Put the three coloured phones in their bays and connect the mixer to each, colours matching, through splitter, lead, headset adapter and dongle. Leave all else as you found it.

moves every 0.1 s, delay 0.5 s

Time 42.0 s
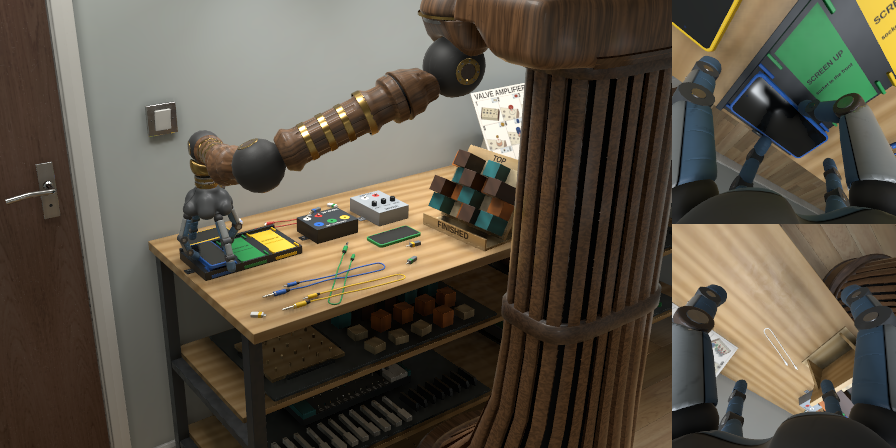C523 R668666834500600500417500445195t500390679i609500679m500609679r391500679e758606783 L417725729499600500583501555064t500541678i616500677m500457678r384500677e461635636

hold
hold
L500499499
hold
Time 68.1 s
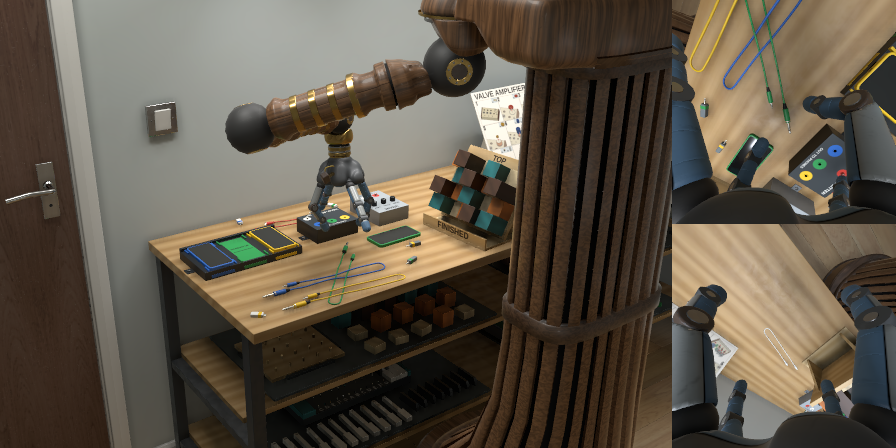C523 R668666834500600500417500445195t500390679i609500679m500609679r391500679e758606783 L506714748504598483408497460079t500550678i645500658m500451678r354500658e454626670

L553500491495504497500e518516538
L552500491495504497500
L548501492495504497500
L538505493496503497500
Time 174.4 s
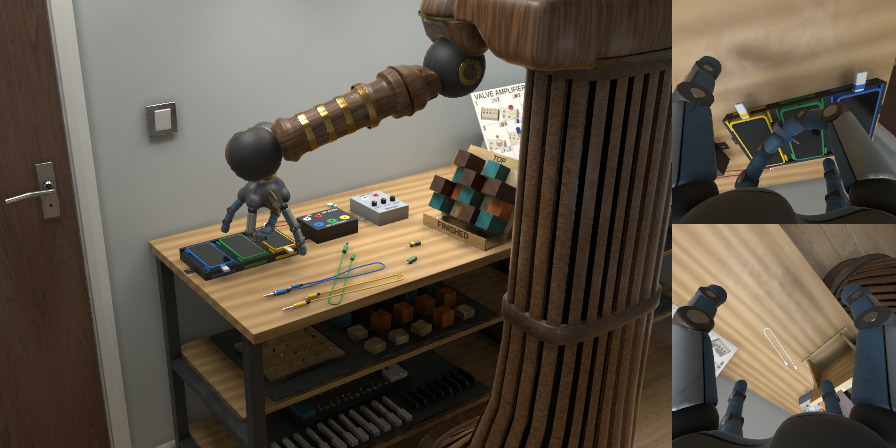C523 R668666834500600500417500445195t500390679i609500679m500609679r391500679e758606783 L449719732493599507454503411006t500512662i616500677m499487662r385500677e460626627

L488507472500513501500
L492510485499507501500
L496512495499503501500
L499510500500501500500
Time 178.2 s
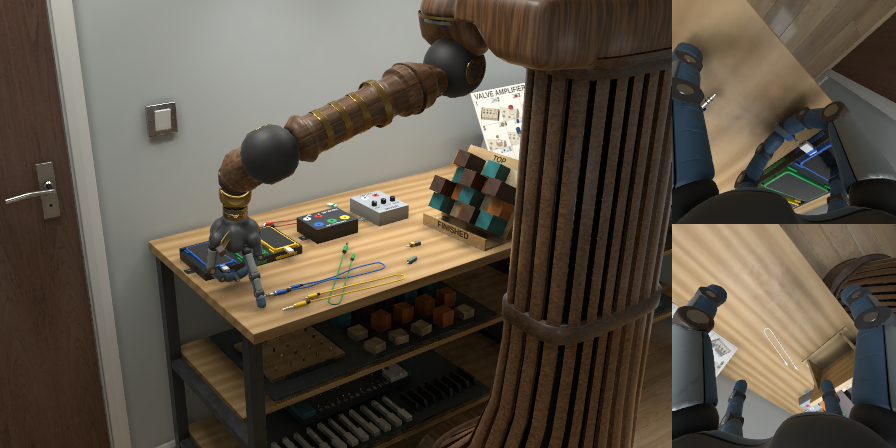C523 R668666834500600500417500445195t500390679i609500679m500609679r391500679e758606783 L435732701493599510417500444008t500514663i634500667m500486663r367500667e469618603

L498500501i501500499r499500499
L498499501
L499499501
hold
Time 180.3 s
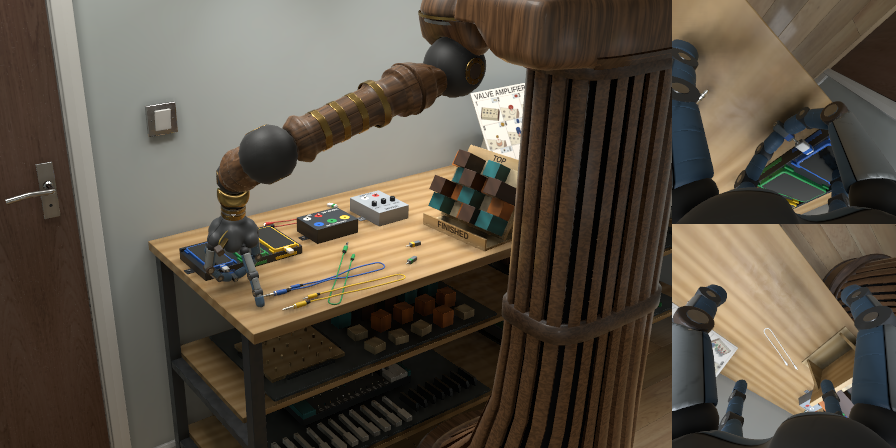C523 R668666834500600500417500445195t500390679i609500679m500609679r391500679e758605783 L434732703493599510417500444008t500514663i636500665m500486663r363500665e468619605

hold
hold
hold
hold
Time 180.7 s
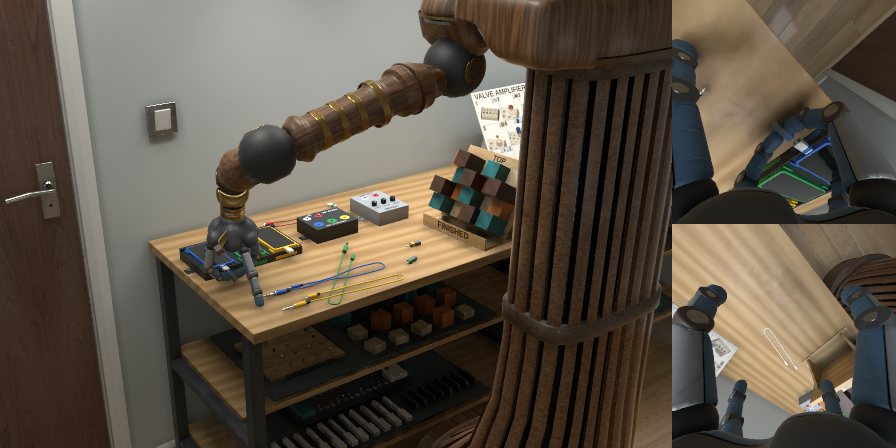C523 R668666834500600500417500445195t500390679i609500679m500609679r391500679e758606783 L433732703493599510417500444008t500514663i636500665m501486663r363500665e468619606

Lt500492494m497512492r501500501
L500498501t500483486i497500502m497524480r504500503
Lt500476477i494500504m498534465r507500504
L499498502t500475476i492500505m498535462r508500505
L499498503i492500505r508500505
L498499504i492500505m498536462r508500505
L497500505i492500505r508500505
L496500506i492500505r508500505
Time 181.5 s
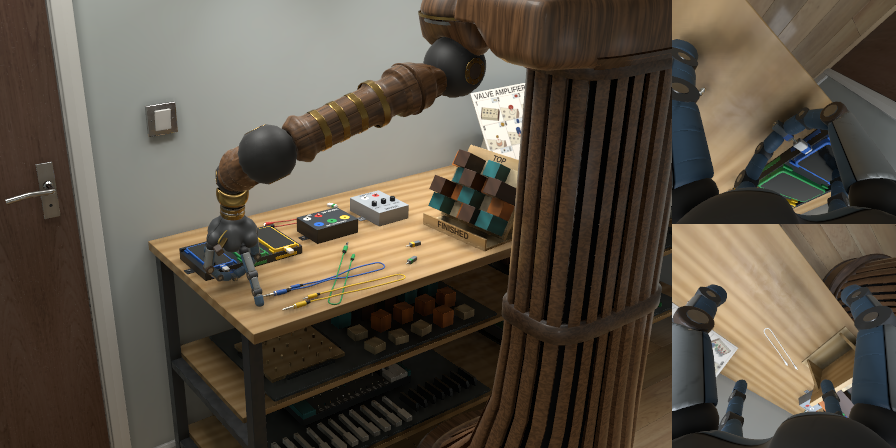C523 R668666834500600500417500445195t500390679i609500679m500609679r391500679e758606783 L433732703493599510417500444006t500513662i636500665m501487662r364500665e468619606

L495500507
L495501507i491500505r508501505
L496502507i491500504r509501505
L496502507500499500500i491500504m499536461
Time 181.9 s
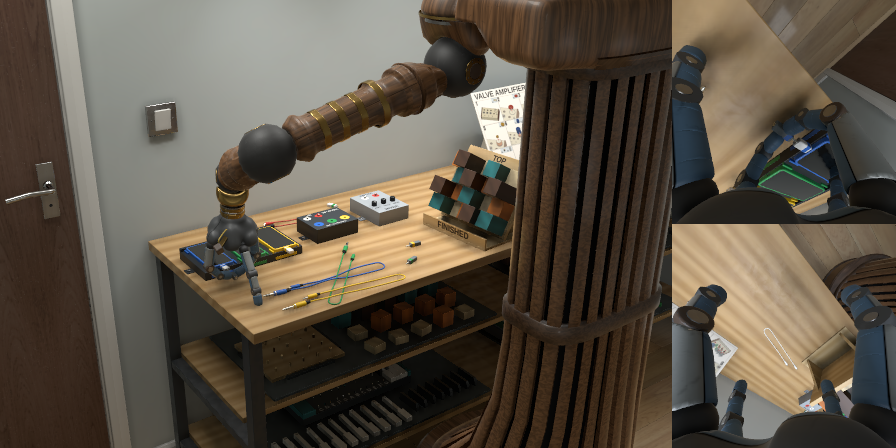C523 R668666834500600500417500445195t500390679i609500679m500609679r391500679e758605783 L433732703493599510417500444006t500512662i629500669m501487662r368500668e468619606

L495503508
L495503509r508501504
L495504508
L495504509
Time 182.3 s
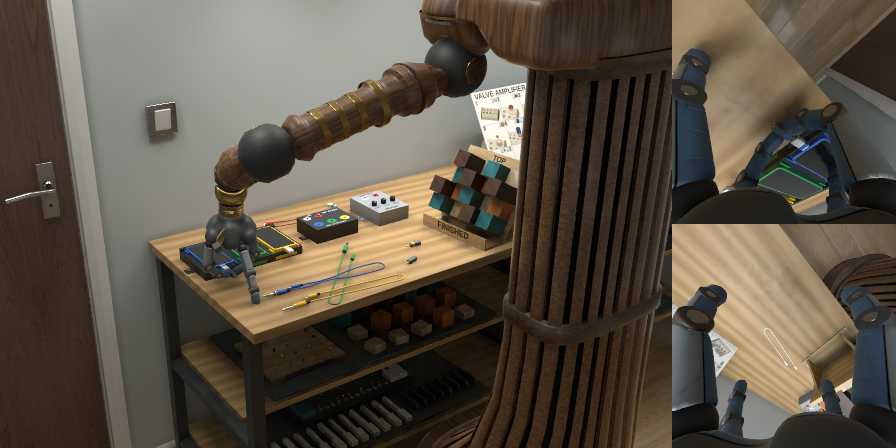C523 R668666834500600500417500445195t500390679i609500679m500609679r391500679e758606784 L432731705493599511417500444006t500512662i626500672m501487662r373499671e467619607

L495504509r507501503
hold
hold
L497505506
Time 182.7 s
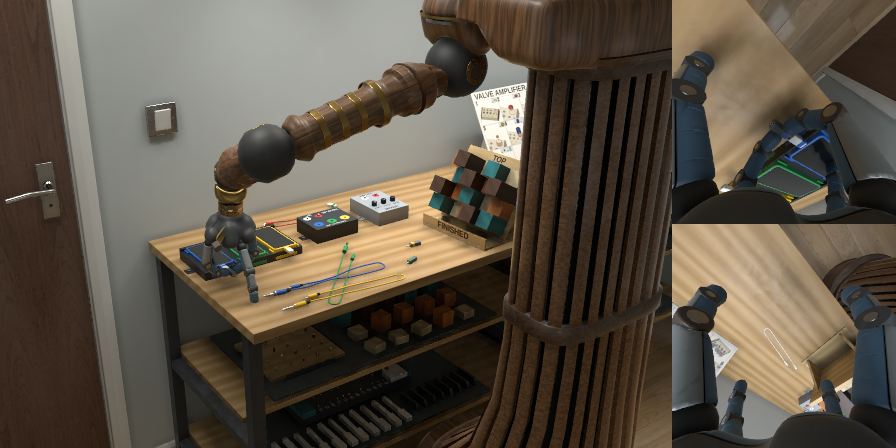C523 R668666834500600500417500445195t500390679i609500679m500609679r391500679e758606784 L432731706492599511418500443006t500512662i623500673m505487662r377499674e467620607

hold
hold
L496505507
L495505508
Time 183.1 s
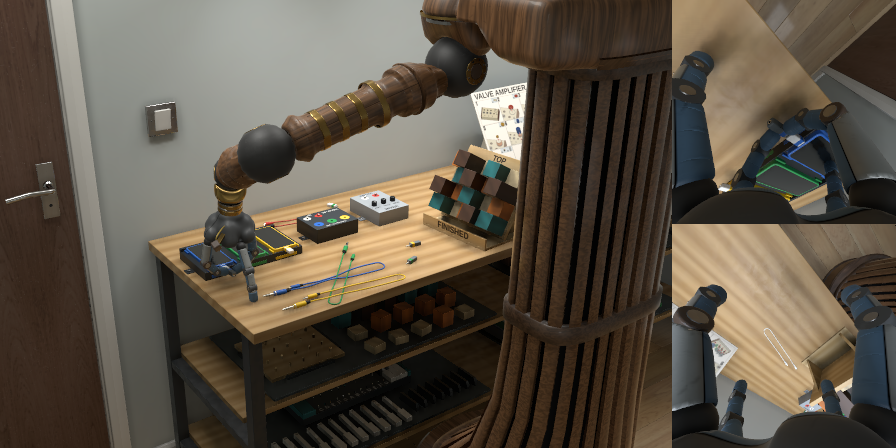C523 R668666833500600500417500445195t500390679i609500679m500609679r391500679e758606784 L431730707492599512418500443006t500512662i623500673m508487662r381499675e467620608

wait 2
L498504505t500487489i497500502m496521483r502501501
L500504502t500499500i500499500m500501500r500500501
L501504501t500501500i500499500m500499500r500499500
Lt500502500i499500500m499498500r501500500
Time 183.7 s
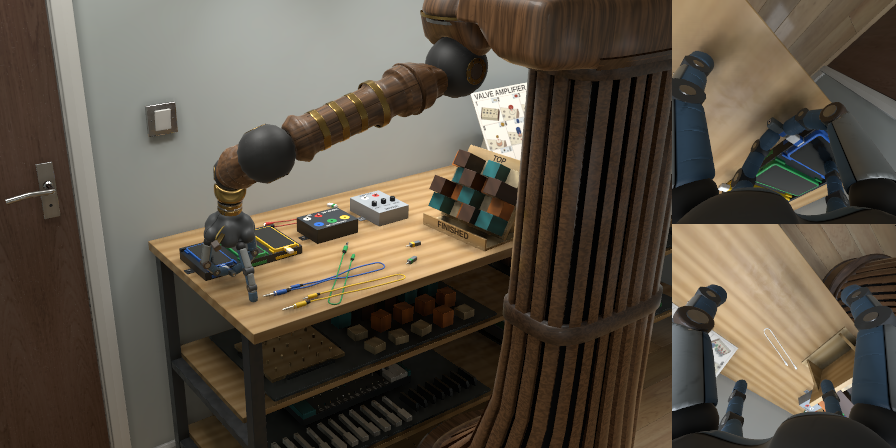C523 R668666833500600500417500445195t500390679i609500679m500609679r391500679e758606784 L431730707492599512418500443006t500512662i623500673m508487662r381499675e467620608

Lt500502499i499500500m499498499r501500500
Lt500502499i498500501m499498499
L501503500t500508499i508500496m496492500r490500495
Lt500508500i510499494m494493501r483500491
Lt500505501i516499490m494495501r482501489
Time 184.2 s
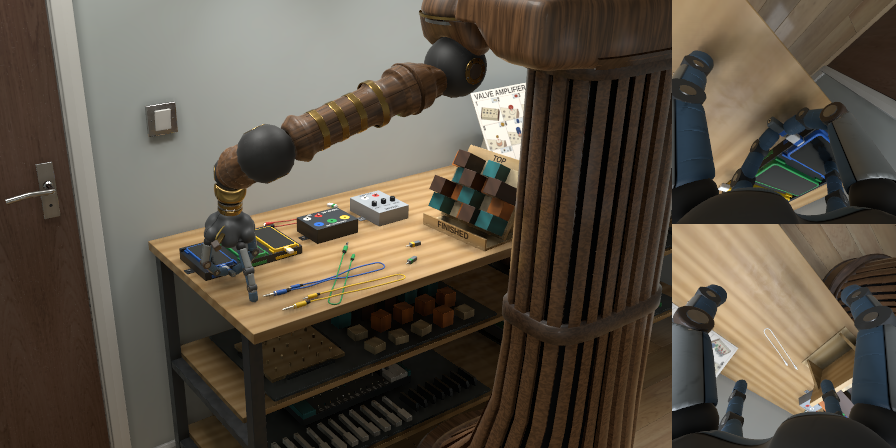C523 R668666834500600500417500445195t500390679i609500679m500609679r391500679e758606783 L431730707491599512418500443008t500513663i624500672m509486663r380499675e467620608

Li512500491r481501486
Li512500491m498499500r489501491
Li506500495m498500500r494500495
hold
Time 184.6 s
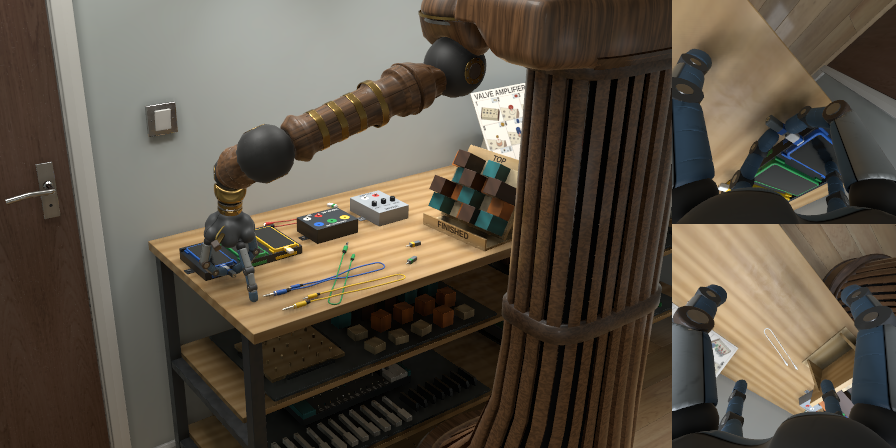C523 R668666834500600500417500445195t500390679i609500679m500609679r391500679e758606783 L431731707492599512418500443015t500517662i626500671m507483662r378499673e467620608

L501499498
Li502500498
hold
hold
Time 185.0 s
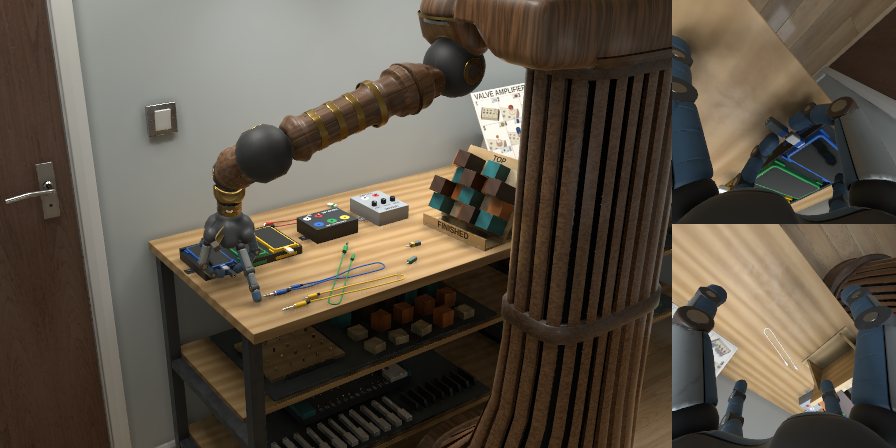C523 R668666834500600500417500445195t500390679i609500679m500609679r391500679e758605783 L431732707493599511418500443025t500522663i643500660m501478663r355500659e466620609

hold
hold
hold
hold
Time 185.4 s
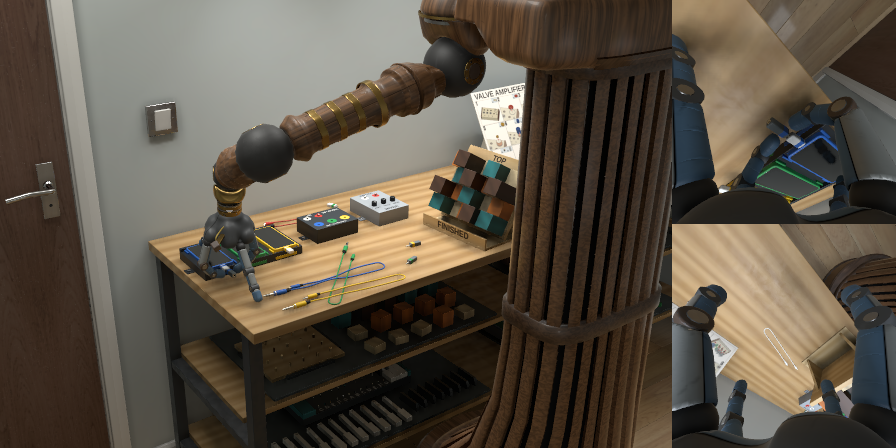C523 R668666834500600500417500445195t500390679i609500679m500609679r391500679e758605783 L431731707493599510418500443025t500522663i644500659m500478663r354500658e466620608

hold
L501500500
hold
L500500500
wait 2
L504499496t500499500i502500498e500496498
L507499492m500501500
L507499489
L508499489i503500497
L508499489
L508500489
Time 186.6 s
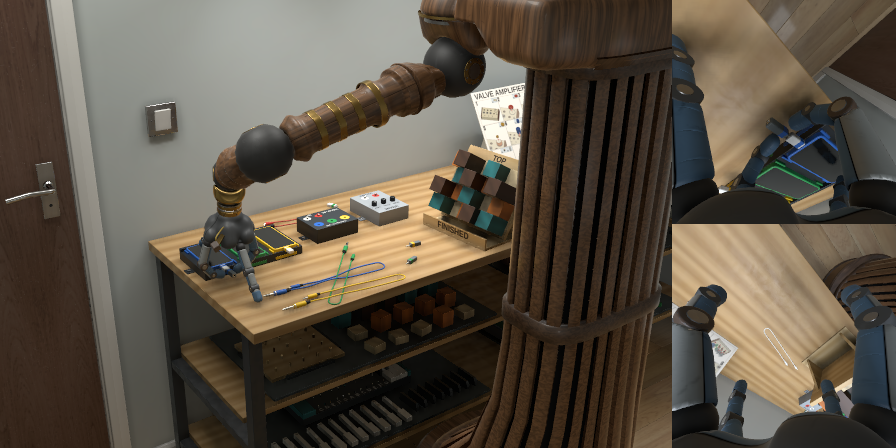C523 R668666834500600500417500445195t500390679i609500679m500609679r391500679e758605783 L431732707493599510418500443025t500522663i644500659m500478663r354500658e466620609

L509500492
L509500495
L510501500
L511501505
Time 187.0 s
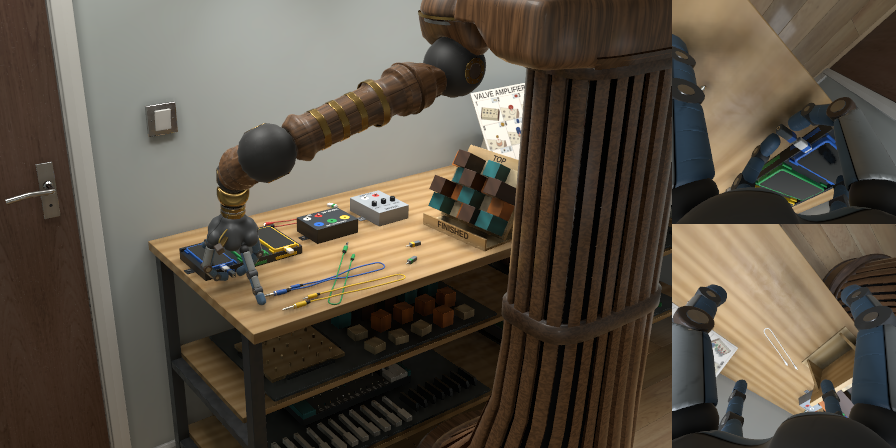C523 R668666834500600500417500445195t500390679i609500679m500609679r391500679e758605783 L434731703492599511418500443023t500521663i644500660m500479663r354500658e468619605

L510501507
L508501507
L504500505
L501500503
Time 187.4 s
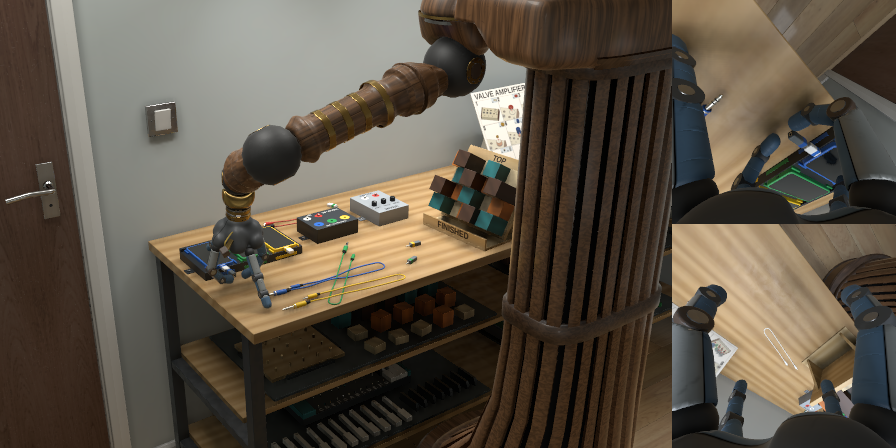C523 R668666834500600500417500445195t500390679i609500679m500609679r391500679e758605783 L437732700492599511418500443023t500521663i644500660m500479663r354500658e470618601

L499499503
L498499504
L497499504500500500500
L497499505
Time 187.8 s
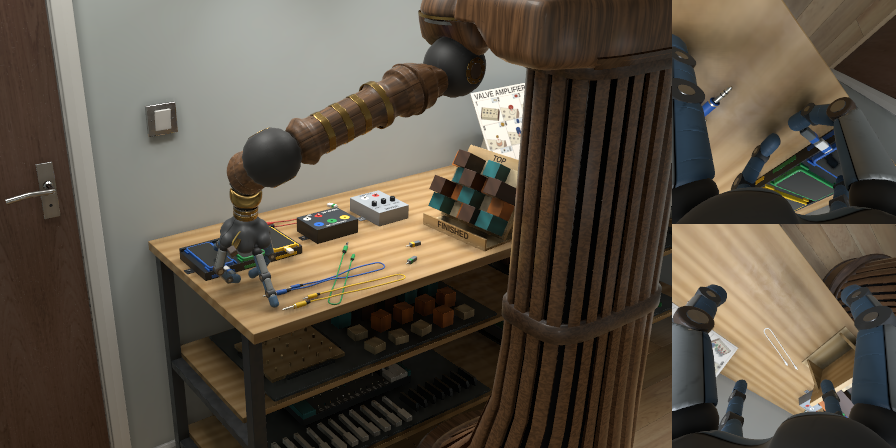C523 R668666834500600500417500445195t500390679i609500679m500609679r391500679e758605783 L442732702492599510418500443023t500521663i644500660m500479663r354500658e470620603

L496499506
L495499507
L495499507
L494498508t500501500
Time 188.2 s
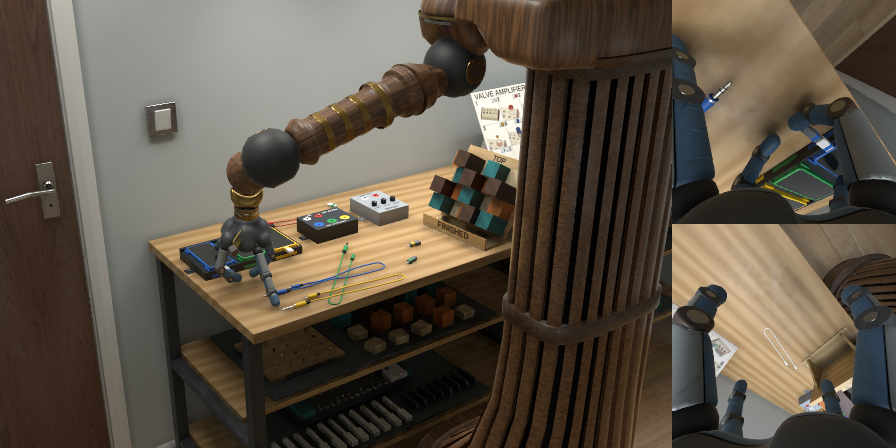C523 R668666834500600500417500445195t500390679i609500679m500609679r391500679e758605783 L442733703493599510418500443023t500521663i644500660m500479663r354500658e470620604

hold
hold
hold
L494498508t500502502
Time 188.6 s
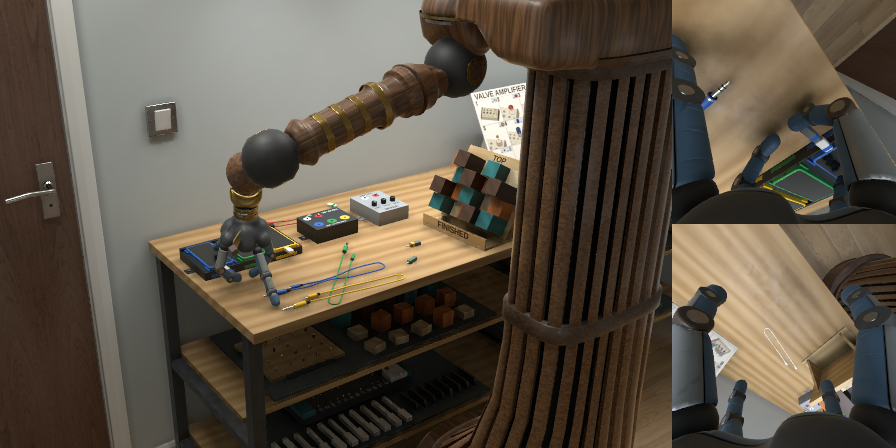C523 R668666834500600500417500444195t500390679i609500679m500609679r391500679e758605784 L441733704493599510419500442022t500521663i644500660m500479663r354500658e469621604

L493498509
L492498510
L493498510
hold
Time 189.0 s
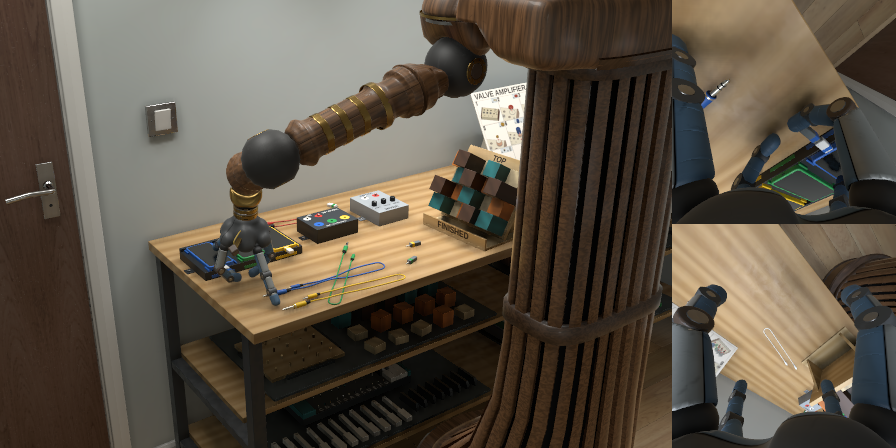C523 R668666833500600500417500444195t500390679i609500679m500609679r391500679e758605784 L441733704493599510419500441022t500520662i644500660m500479663r354500658e469621605

hold
L495498508t500503502m500499500
L496498507
L497498504
L498498501
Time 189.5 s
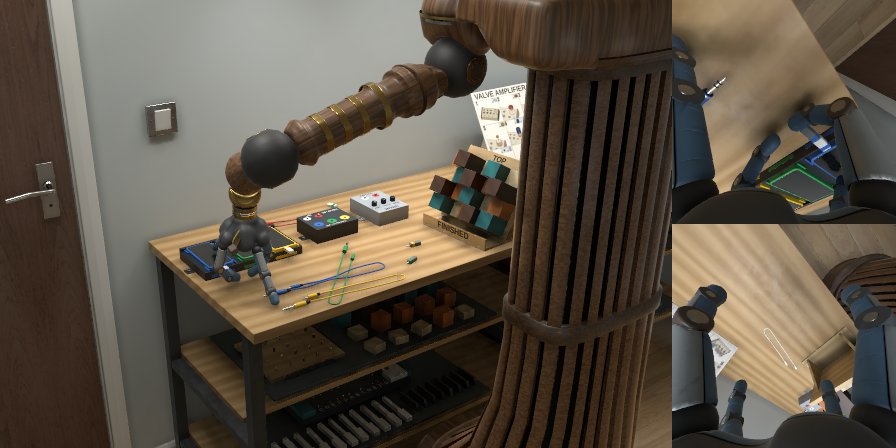C523 R668666834500600500417500445195t500390679i609500679m500609679r391500679e758605784 L441733705493599510419500441023t500521662i644500660m500479663r354500658e469621606

L500498499
L502498497
L502496496
L502492496
L503486497t500500499
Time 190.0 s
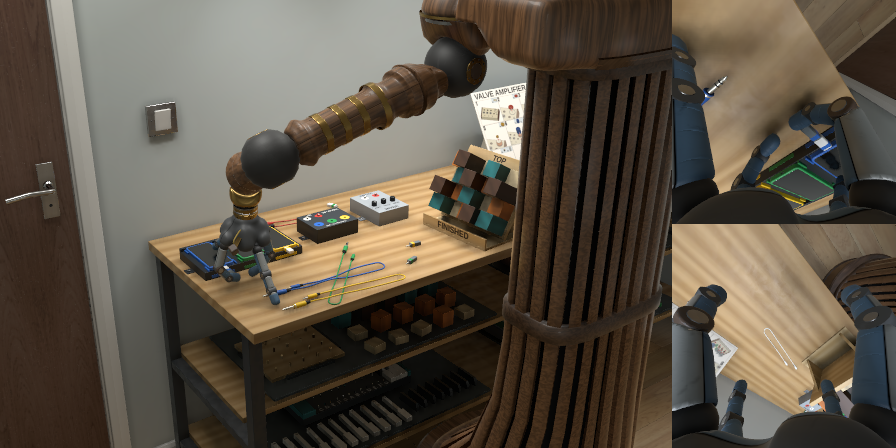C523 R668666834500600500417500445195t500390679i609500679m500609679r391500679e758605783 L441733705493599510419500441025t500523663i644500660m500478663r354500658e469621605

L502480498t500499499
L502477502499501500500
L504476509498503500500t500499499e490483508
L507482521497507500500e482485523
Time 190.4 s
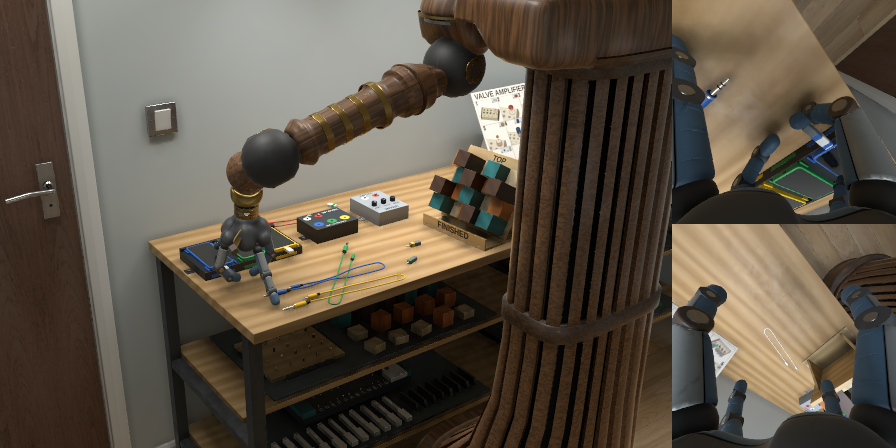C523 R668666834500600500417500445195t500390679i609500679m500609679r391500679e758606783 L441732704492599510418500442026t500524664i644500660m500478663r354500658e469620604

L511489534496510501500
L515494543494512502500
L516496548493514502500
L517498550493515502500
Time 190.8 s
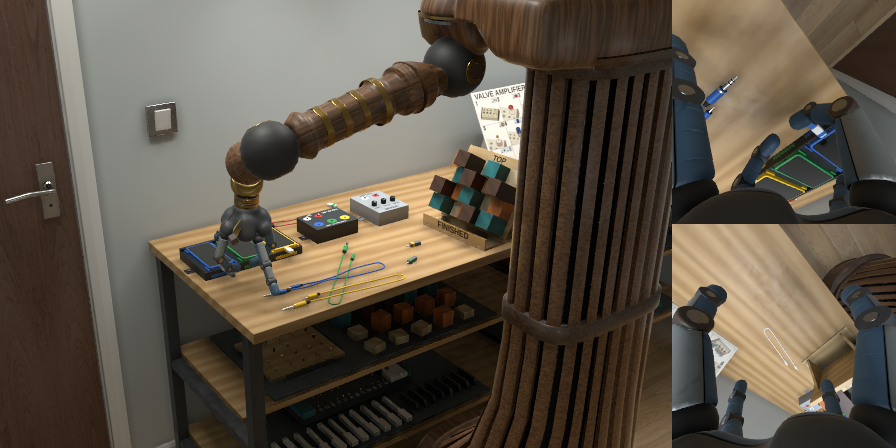C523 R668666834500600500417500445195t500390679i609500679m500609679r391500679e758605783 L442724704492599510418499443026t500523663i644500660m500478663r354500658e469616602

L518499550493515502500
L518498549494515502500
L517498549494515502500e489497567
L517498549493515501500e493496569
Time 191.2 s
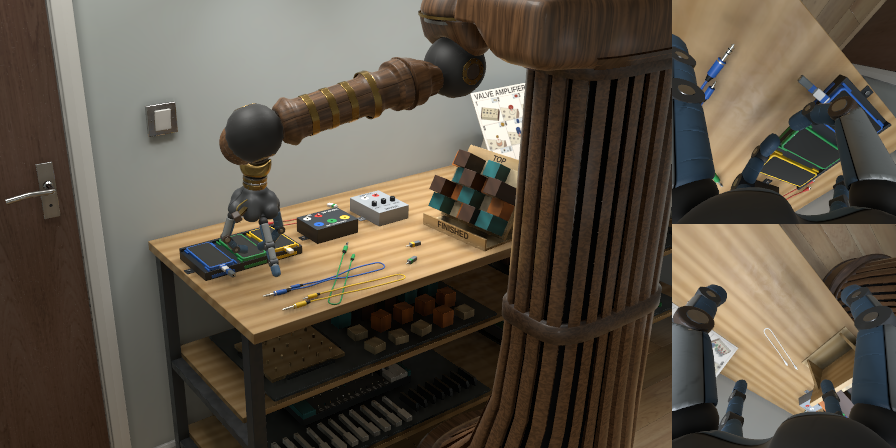C523 R668666834500600500417500445195t500390679i609500679m500609679r391500679e758605783 L447719717492600504411495455025t500523663i644500660m500478663r354500658e460611617

L517498550493515501500e498498569
L518498550494515501500e503500567
L518497549494515500500e508501567
L517496548493515500500e512500565
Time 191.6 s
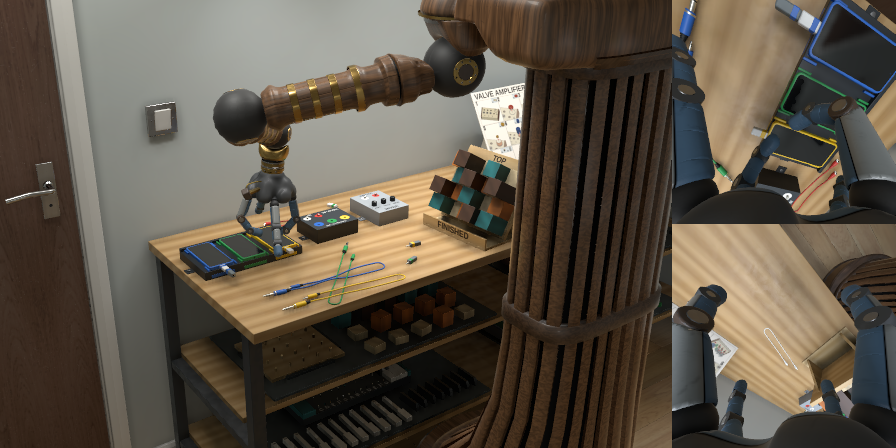C523 R668666834500600500417500445195t500390679i609500679m500609679r391500679e758605783 L454718739489599496403488478025t500523663i644500660m500478663r354500658e451611645

L516496549493514499500e516499564
L516496549493514499500
L517495549493514499500
L517496549493515499500
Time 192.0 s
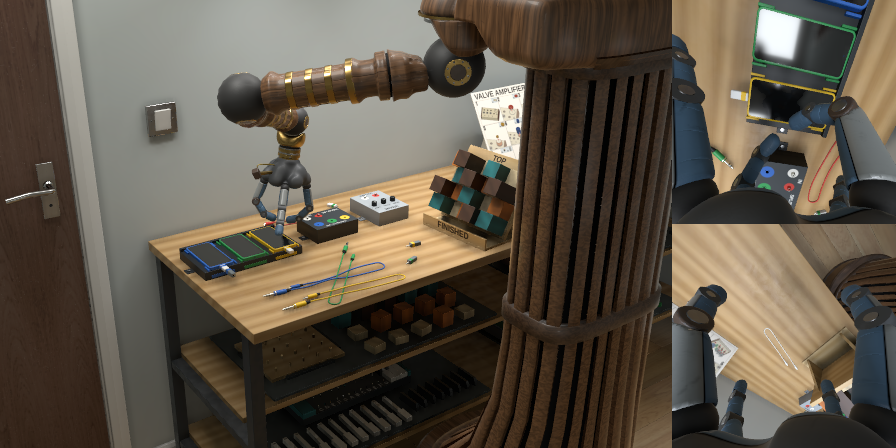C523 R668666834500600500417500445195t500390679i609500679m500609679r391500679e758606783 L462718762485598488401486503025t500523663i644500660m500478663r354500658e450610675

L517496549493515499500
L516497547493514500500e539502559
L515498544494513500500e541502554
L511501535496510500500
